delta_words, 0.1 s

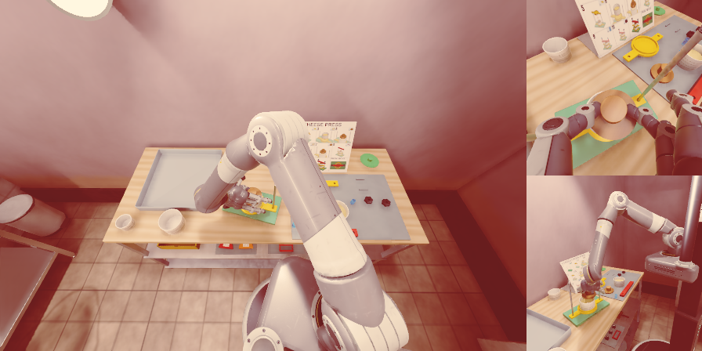R -57 816 461, 49 73 48, 71 -1 -71, 37, tips 0 -32 176, 30 95 176, 0 28 178, -30 95 177. Base. Head 19 55. Camera 980, 0 82 57, 100 0 0

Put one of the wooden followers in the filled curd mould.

R left 3 down 16 away 16 tipaway 1 ccw 2 tipleft 1 close 15t500514496i500501500m500479493r500501500 B500500500
